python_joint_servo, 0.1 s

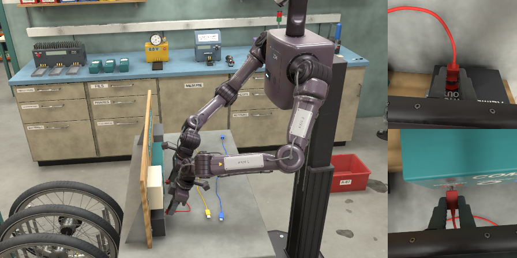R joints 41 -3 -58 58 -31 -68 91, 577 76 74, 42 -4 -91, -9 -100 0, 17. L joints 25 31 -30 76 -46 -48 67, 597 244 56, 42 -4 -91, 8 100 0, 17. Torso joints 925. Base. Camera 657 1340 974, -13 -88 -46, -99 16 -3
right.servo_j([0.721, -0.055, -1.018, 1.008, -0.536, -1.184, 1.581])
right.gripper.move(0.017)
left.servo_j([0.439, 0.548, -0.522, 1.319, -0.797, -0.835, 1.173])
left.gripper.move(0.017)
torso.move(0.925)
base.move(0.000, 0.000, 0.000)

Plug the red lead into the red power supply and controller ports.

right.servo_j([0.751, -0.077, -1.013, 0.939, -0.522, -1.149, 1.557])
right.gripper.move(0.000)
left.servo_j([0.473, 0.528, -0.534, 1.263, -0.771, -0.818, 1.142])
left.gripper.move(0.000)
